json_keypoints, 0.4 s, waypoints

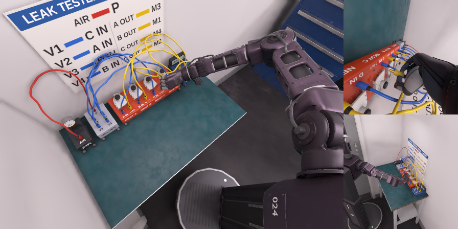R 464 -473 924, 75 -36 -55, 43 90 1, 0, tips 15 29 89, 16 48 90, 6 37 53, -8 34 48, -16 31 47. Base. Camera 353 -13 1525, 5 -45 -89, -98 -19 4
{"arm": {"points": [373.9, -429.7, 990.6, 459.8, -481.9, 924.3, 468.7, -463.5, 924.4], "thumb": [14.8, 29.3, 89.4], "index": [15.8, 47.8, 90.3], "middle": [5.6, 37.0, 53.5], "ring": [-8.1, 33.9, 48.5], "little": [-16.5, 30.8, 46.8]}, "base": [0.0, 0.0, 0.000]}

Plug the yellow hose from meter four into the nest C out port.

{"arm": {"points": [396.4, -439.1, 946.6, 485.5, -493.0, 886.2, 494.1, -475.0, 886.1], "thumb": [17.2, 49.1, 76.3], "index": [19.8, 28.9, 76.4], "middle": [5.6, 37.0, 53.9], "ring": [-8.2, 34.0, 47.9], "little": [-15.8, 30.9, 47.2]}, "base": [-0.1, 0.2, 0.000]}
